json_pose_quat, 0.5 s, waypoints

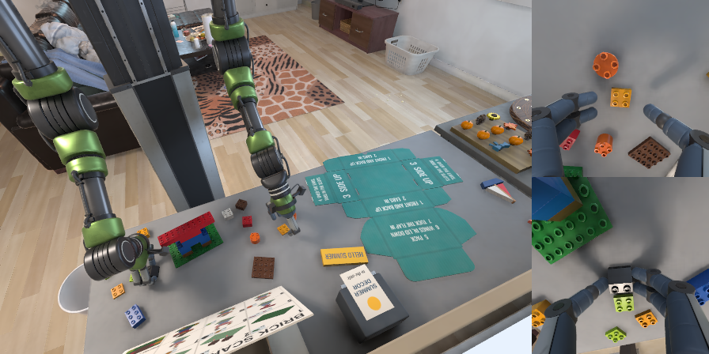R 309 -254 19, -3 -6 -100, 91 -42 0, 31, tips 0 -24 145, 12 24 146, -12 24 146. L 416 156 34, 0 1 -100, 100 -1 0, 60, tips 0 39 138, 12 -38 139, -12 -38 139. Base. Camera 783 -97 735, -60 33 -73, 54 84 -6
{"right": {"position": [0.309, -0.254, 0.019], "rotation": [0.019, 0.843, 0.536, -0.030], "gripper": 0.031, "thumb": [0.000, -0.024, 0.145], "index": [0.012, 0.024, 0.146], "middle": [-0.012, 0.024, 0.146]}, "left": {"position": [0.416, 0.156, 0.034], "rotation": [0.002, -0.711, -0.703, -0.002], "gripper": 0.060, "thumb": [0.000, 0.039, 0.138], "index": [0.012, -0.038, 0.139], "middle": [-0.012, -0.038, 0.139]}, "base": [0.000, 0.000, 0.000]}

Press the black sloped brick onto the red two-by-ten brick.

{"right": {"position": [0.309, -0.254, 0.017], "rotation": [0.019, 0.842, 0.538, -0.029], "gripper": 0.011, "thumb": [0.000, 0.000, 0.136], "index": [0.012, 0.004, 0.140], "middle": [-0.012, 0.005, 0.140]}, "left": {"rotation": [0.000, -0.707, -0.707, -0.002]}}
